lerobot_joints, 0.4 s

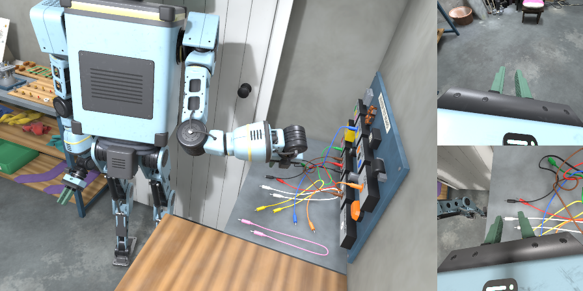R joints -45 -1 98 101 86 -101 -84, -161 -576 929, 50 3 -86, 7 -100 1, 33. L joints 19 14 -117 28 91 -58 0, -120 326 504, -80 26 -54, 42 89 -20, 22. Torso joints 509. Base. Camera -1047 -377 1598, 82 2 -58, 10 -99 11
{"right_j1.pos": -44.6, "right_j2.pos": -0.6, "right_j3.pos": 97.9, "right_j4.pos": 100.8, "right_j5.pos": 86.2, "right_j6.pos": -100.6, "right_j7.pos": -84.2, "right_grip.pos": 30, "left_j1.pos": 18.7, "left_j2.pos": 14.0, "left_j3.pos": -117.0, "left_j4.pos": 28.3, "left_j5.pos": 91.1, "left_j6.pos": -57.9, "left_j7.pos": 0.5, "left_grip.pos": 20, "t1.pos": 509.3, "forward.pos": 0.0, "left.pos": 0.0, "turn_left.pos": 0.0}

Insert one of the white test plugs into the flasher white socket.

{"right_j1.pos": -50.3, "right_j2.pos": 10.3, "right_j3.pos": 85.2, "right_j4.pos": 85.7, "right_j5.pos": 86.6, "right_j6.pos": -104.6, "right_j7.pos": -119.3, "right_grip.pos": 30, "left_j1.pos": 18.8, "left_j2.pos": 14.0, "left_j3.pos": -117.0, "left_j4.pos": 28.2, "left_j5.pos": 91.1, "left_j6.pos": -57.9, "left_j7.pos": 0.5, "left_grip.pos": 20, "t1.pos": 509.5, "forward.pos": 0.0, "left.pos": 0.0, "turn_left.pos": 0.0}
